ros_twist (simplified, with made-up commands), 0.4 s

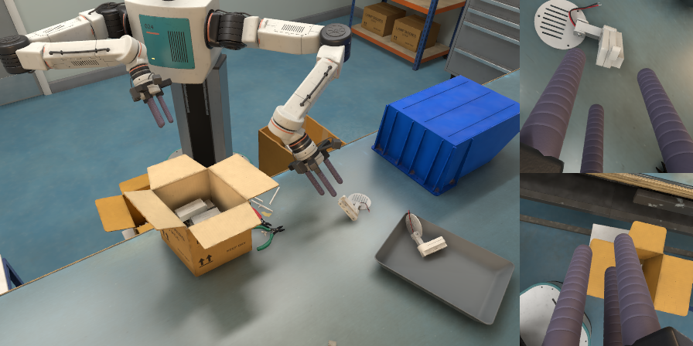R 459 109 179, 42 52 -74, 83 10 55, 27. L 549 666 84, 20 63 -75, 90 19 39, 58. Camera 1407 649 905, -72 -17 -67, -22 97 -1

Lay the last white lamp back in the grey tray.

right_twist: {linear: {x: 0.000, y: 0.000, z: 0.000}, angular: {x: 0.00, y: 0.00, z: 0.00}}
right_gripper: {position: 0.027}
left_twist: {linear: {x: 0.017, y: 0.038, z: -0.050}, angular: {x: 0.02, y: 0.01, z: -0.01}}
left_gripper: {position: 0.058}
